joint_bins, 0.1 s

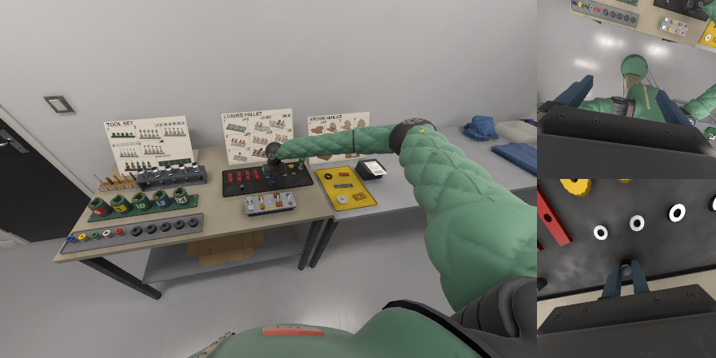R joints 80 35 -108 90 -99 67 -123, 808 -161 25, 0 0 -100, 1 -100 0, 19. L joints 161 54 -105 112 -34 113 -116, 419 263 870, 0 0 -100, 0 -100 0, 110. Torso joints 829. Base. Head -10 45. Camera 143 -12 740, 69 -12 -71, -17 -98 0

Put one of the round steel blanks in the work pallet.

130 129 128 130 129 129 129 0 128 128 128 128 128 128 128 255 128 128 128 128 128 128
